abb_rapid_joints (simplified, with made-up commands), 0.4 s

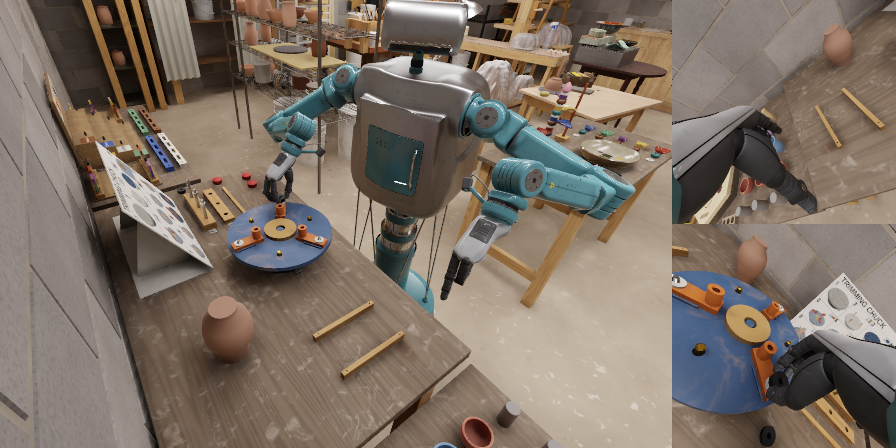R joints 45 46 -47 136 29 -100 65, 437 -197 122, 0 1 -100, 100 -8 0, 22, tips 16 27 124, 24 62 126, 6 65 126. L joints 36 75 -15 120 64 -77 34, 474 387 212, -1 0 -100, -100 -1 1, 72, tips 15 12 123, 16 -106 124, 6 -44 74. Torso joints 287. Base. Camera 1003 504 706, -61 -51 -61, -66 75 3
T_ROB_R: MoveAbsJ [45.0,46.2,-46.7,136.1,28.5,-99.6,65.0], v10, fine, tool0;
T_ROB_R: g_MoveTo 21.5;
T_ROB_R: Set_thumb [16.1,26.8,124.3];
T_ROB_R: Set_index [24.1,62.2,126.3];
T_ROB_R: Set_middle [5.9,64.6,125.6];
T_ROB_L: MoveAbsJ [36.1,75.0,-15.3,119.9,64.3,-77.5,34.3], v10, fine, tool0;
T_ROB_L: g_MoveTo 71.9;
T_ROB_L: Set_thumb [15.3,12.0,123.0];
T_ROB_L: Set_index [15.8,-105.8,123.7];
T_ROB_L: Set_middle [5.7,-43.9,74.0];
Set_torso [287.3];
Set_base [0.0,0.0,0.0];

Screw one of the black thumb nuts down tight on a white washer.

T_ROB_R: MoveAbsJ [55.5,40.8,-59.3,133.3,26.4,-115.8,90.7], v150, fine, tool0;
T_ROB_R: g_MoveTo 6.9;
T_ROB_R: Set_thumb [17.4,38.8,121.3];
T_ROB_R: Set_index [22.2,52.3,123.3];
T_ROB_R: Set_middle [6.0,57.0,122.9];
T_ROB_L: MoveAbsJ [35.8,75.2,-15.1,120.0,64.5,-77.2,34.3], v10, fine, tool0;
T_ROB_L: g_MoveTo 71.8;
T_ROB_L: Set_thumb [15.6,11.5,123.5];
T_ROB_L: Set_index [15.8,-105.0,124.0];
T_ROB_L: Set_middle [6.0,-43.8,74.5];
